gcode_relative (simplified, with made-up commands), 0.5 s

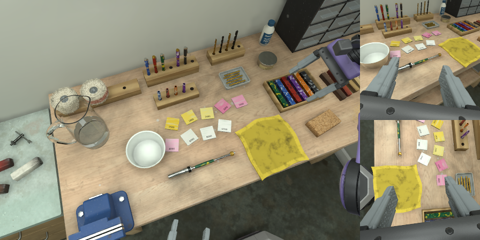R 377 -491 299, 47 27 -84, 76 -61 23, 77. L 507 -40 213, 22 -92 -33, -98 -19 -11, 65. Camera 514 -24 818, 20 -40 -89, -91 -42 -2

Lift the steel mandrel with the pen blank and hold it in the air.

T1 G91 G1 X77.5 Y42.6 Z-65.1 A9.1 B-3.9 C-1.6 S62.9
T2 G91 G1 X104.8 Y-15.5 Z-30.3 A4.0 B-5.3 C-13.7 S50.3
